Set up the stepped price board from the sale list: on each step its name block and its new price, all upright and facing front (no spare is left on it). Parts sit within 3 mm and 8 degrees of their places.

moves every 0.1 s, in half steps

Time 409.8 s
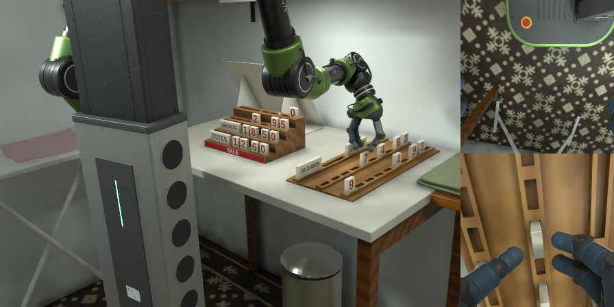C519 R599619584497600503433495574026t500478646i512521647m488521647e537553527 L431659572502600502434502425126t500575645i512426647m488426647e400546535

R498538499t500505500i500494500m500495500
R500534500t500505500i500494500
R498522499t500505500i500494499m500495500
Rt500505500i500494500m500495500
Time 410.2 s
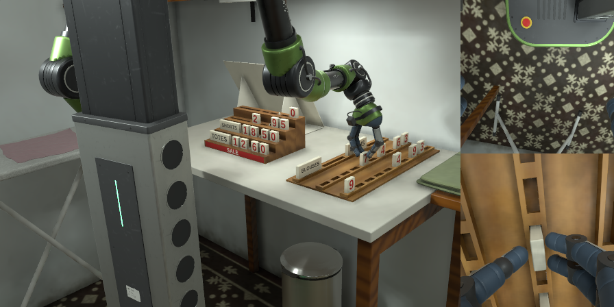C519 R599624584497600503433495574015t500484646i512515647m488516647e537552528 L431659572502600502434502425126t500575645i512426647m488426647e400546535

R498504499t500505500i500494500m500495500
R498498499t500505500i500495500m500495500
R499482497505502498500t500506498i500495498m500496499
R497464496511502497500t500517491i500487493m500487494
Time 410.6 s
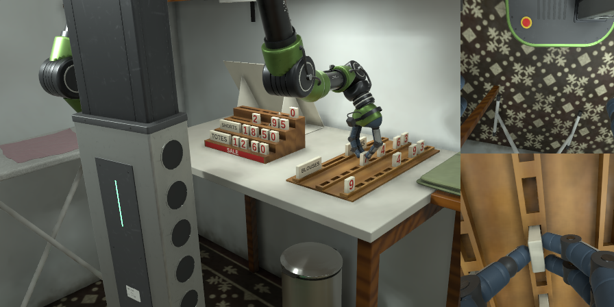C519 R599624584497600504433495574009t500487646i512512648m488513647e537553528 L431659572502600502434502425126t500575645i512426647m488426647e400546535

R496448500522506494500t500527483i500478488m500479489
R487438507530512491500t500529482i500476487m500477488
R470430525531522494500m500476488
R452426542529532498500t500527484i500475487
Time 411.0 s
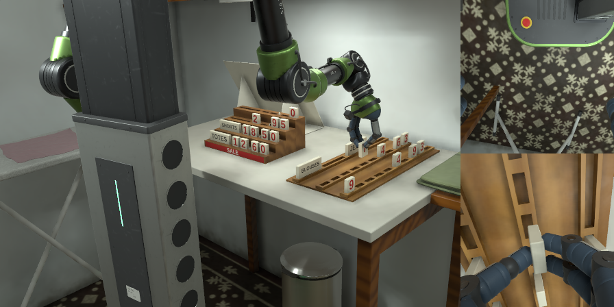C519 R597616586502598517437487577005t500489644i512511646m488512646e532555522 L431659572502600502434502425126t500575645i512426647m488426647e401546535

R436432558526538503500
R425444566524540506500
R423454570524542506500
R423462570525542509500
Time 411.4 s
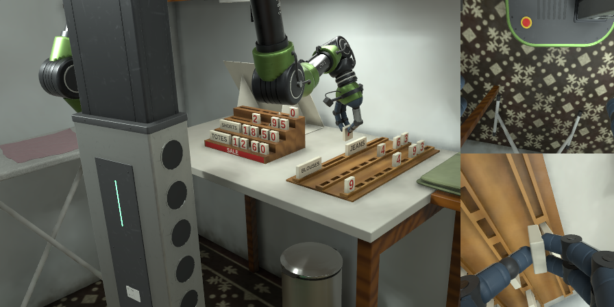C519 R587606596505595530455475586005t500489644i512511646m488512646e530555522 L431659572502600502434502425126t500575645i512426647m488426647e400546535

R424468568525542509500
R425470566526540510500
R426472564526540510500
R427472563526540510500
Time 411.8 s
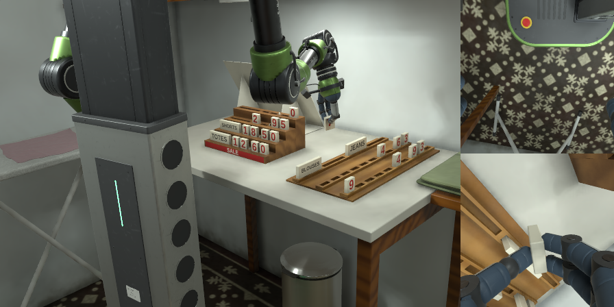C519 R575601607510590542477461589005t500489644i512511646m488512646e528555523 L431659572502600502434502425126t500575645i512426647m488426647e400546535

R428474561526542512500
R429472563526542512500
R429472563523542513500
R426472564522542514500
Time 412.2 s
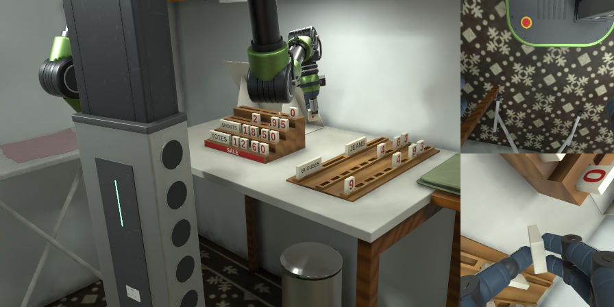C519 R564596618516585551500449586005t500489644i512511646m488512646e526555525 L431659572502600502434502425126t500575645i512426647m488426647e400546535

R426472564519542515500
R425472566516544516500t500526485m500476487
R422470567512544516500
R421470569509546516500
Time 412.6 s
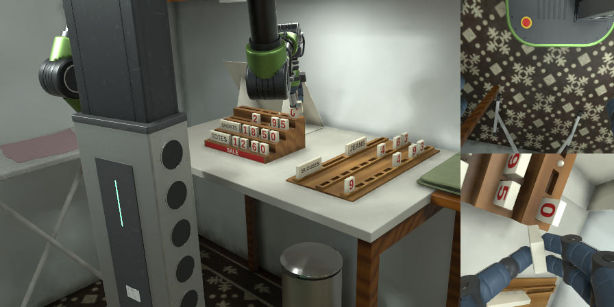C519 R552592629522581554524442578005t500489644i512511646m488512646e525554530 L431659572502600502434503425126t500575645i512426647m488426647e400546535

R418468571505546516500
R416468575503546515500
R409474578499546515500
R408486577495546513500
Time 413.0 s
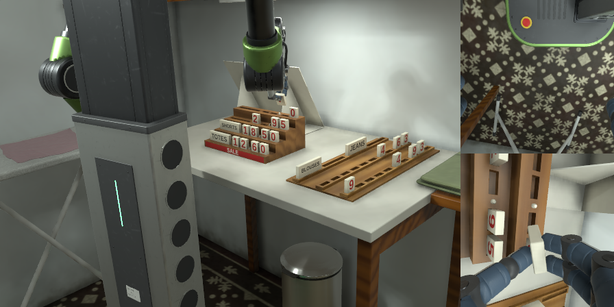C519 R539588641528582549548443567005t500489644i512511646m488512646e523550541 L431659572502600502434502425126t500575645i512426647m488426647e400546535

R416520566491540513500
R433554548486534513500
R458566527478522515500
R482560513471512520500
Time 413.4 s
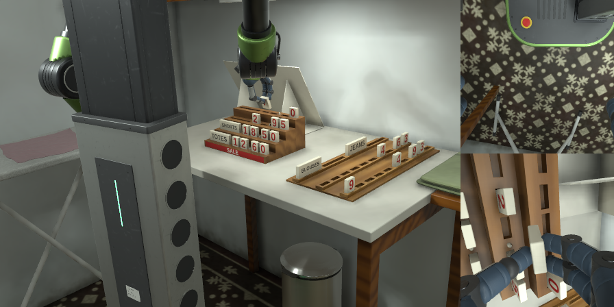C519 R527594650532588536564452560005t500489644i512511646m488512646e520543554 L431660572502600502434503425126t500575645i512426647m488426647e400546535

R495548504468504526500
R502540501467502527500
R503534499472500526500
R503526499478500520500
